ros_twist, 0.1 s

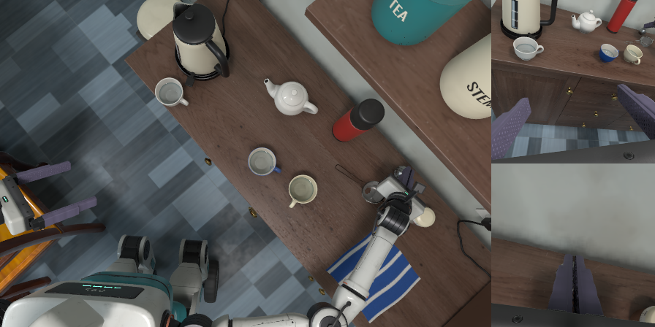R 499 -829 885, 56 -45 -69, -63 -78 0, 3. L 393 75 1097, 40 -68 -62, -60 -71 38, 128. Camera 387 -333 1962, 10 0 -100, 7 -100 0

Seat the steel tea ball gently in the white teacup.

right_twist: {linear: {x: 0.000, y: 0.000, z: 0.000}, angular: {x: 0.00, y: 0.00, z: 0.00}}
right_gripper: {position: 0.000}
left_twist: {linear: {x: 0.000, y: 0.000, z: 0.000}, angular: {x: 0.00, y: 0.00, z: 0.00}}
left_gripper: {position: 0.128}
